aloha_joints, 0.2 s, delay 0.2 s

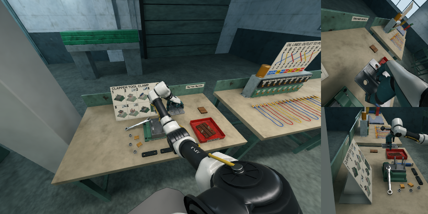R joints 43 15 65 -25 -107 79, 529 -452 1038, -1 5 -100, -13 -99 -4, 58, tips 14 7 125, 21 42 63, 2 118 125, -15 115 119, -20 38 55. Torso joints 456. Base. Camera 65 -51 1568, 64 -41 -65, -53 -85 0
[0.753, 0.253, 1.138, -0.440, -1.860, 1.387, 0.61, 0.014, 0.007, 0.125, 0.021, 0.042, 0.063, 0.002, 0.118, 0.125, -0.015, 0.115, 0.119, -0.020, 0.038, 0.055, 0.456, 0.000, 0.000, 0.000]

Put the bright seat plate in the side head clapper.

[0.758, 0.258, 1.131, -0.439, -1.859, 1.382, 0.45, 0.010, 0.048, 0.118, 0.021, 0.042, 0.063, 0.003, 0.099, 0.130, -0.012, 0.097, 0.124, -0.020, 0.038, 0.054, 0.456, 0.000, 0.102, -0.067]
